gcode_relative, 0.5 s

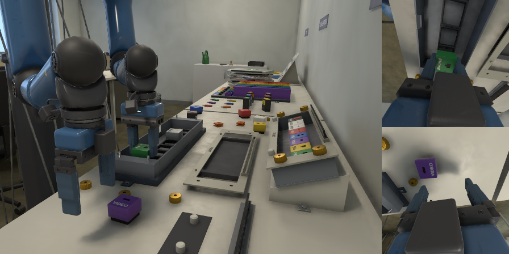R 370 -410 867, 0 0 -100, 0 -100 0, 94. L 354 -165 857, 0 1 -100, 100 -1 0, 44. Base. Camera 664 -804 1118, -27 92 -27, 96 28 2

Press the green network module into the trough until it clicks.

T2 G91 G1 X0.3 Y-0.4 Z-33.5 A0.0 B0.0 C0.0 S33.6
M100 (base) -0.1 0.2 0.0
